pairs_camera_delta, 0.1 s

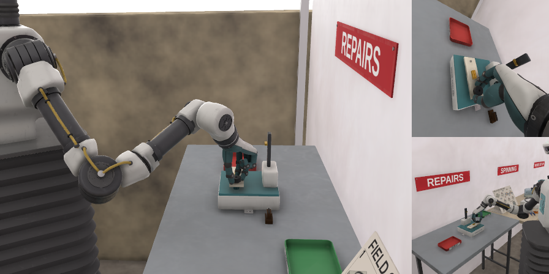R 84 111 1284, 2 95 31, 65 -25 72, 22, tips 15 27 125, 25 63 126, 7 65 126, -10 40 66, -22 39 59. Base. Camera 591, -2 -95 -31

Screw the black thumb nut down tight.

position x=+0 y=+1 z=+0 rotation rx=+0.0 ry=+0.0 rz=+0.1 grip=-17 thumb thumb_x=+2 thumb_y=+22 thumb_z=-8 index index_x=-2 index_y=-8 index_z=-4 middle middle_x=-1 middle_y=-9 middle_z=-5 ring ring_x=+0 ring_y=+0 ring_z=-3 little little_x=+1 little_y=+0 little_z=-3 | base forward=+0 left=+0 turn_left=+0.0
